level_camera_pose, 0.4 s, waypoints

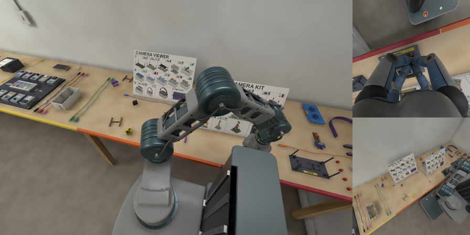R 339 674 316, 0 100 0, -19 0 98, 9, tips 0 -14 158, 14 0 157, 0 14 158, -14 0 157. Base. Head -74 50. Camera 749, 0 77 64, 100 0 0
R585668329500600500481500598009t500500500i500500500m500500500r500500500 B500500500 E500500

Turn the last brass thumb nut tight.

R585668329500600500408500540009
